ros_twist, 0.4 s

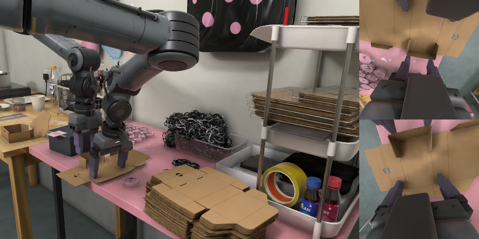R 423 -44 16, 0 24 -97, 100 0 0, 93. L 428 74 47, 0 0 -100, -100 1 0, 45. Base. Camera -92 -762 415, 74 62 -27, 65 -76 3

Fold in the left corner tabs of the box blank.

right_twist: {linear: {x: 0.000, y: 0.000, z: 0.000}, angular: {x: 0.00, y: 0.00, z: 0.00}}
right_gripper: {position: 0.094}
left_twist: {linear: {x: 0.070, y: -0.084, z: -0.008}, angular: {x: 0.00, y: 0.00, z: 0.00}}
left_gripper: {position: 0.040}
cmd_vel: {linear: {x: 0.000, y: 0.000}, angular: {z: 0.000}}
